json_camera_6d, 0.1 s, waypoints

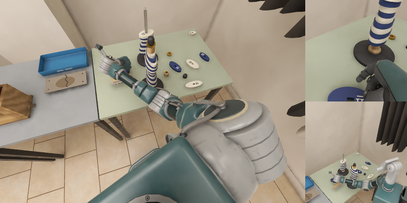R -196 -227 794, -30 6 95, 78 -55 29, 48, tips 15 4 124, 15 90 125, 7 43 74, -10 41 65, -22 39 60. Base. Head -34 63. Camera 652, 0 -45 -89
{"arm": {"position": [-0.196, -0.227, 0.794], "rotation": [-0.542, -0.832, -0.116, 0.785, -0.551, 0.285], "gripper": 0.048, "thumb": [0.015, 0.004, 0.124], "index": [0.015, 0.090, 0.125], "middle": [0.007, 0.043, 0.074], "ring": [-0.010, 0.041, 0.065], "little": [-0.022, 0.039, 0.060]}, "base": [0.000, 0.000, 0.000], "head": [-0.601, 1.101]}

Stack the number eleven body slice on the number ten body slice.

{"arm": {"position": [-0.195, -0.226, 0.804], "rotation": [-0.542, -0.832, -0.116, 0.784, -0.551, 0.285], "gripper": 0.048, "thumb": [0.015, 0.003, 0.124], "index": [0.015, 0.090, 0.125], "middle": [0.007, 0.043, 0.074], "ring": [-0.010, 0.041, 0.065], "little": [-0.021, 0.039, 0.060]}, "base": [0.001, 0.000, 0.000], "head": [-0.588, 1.099]}
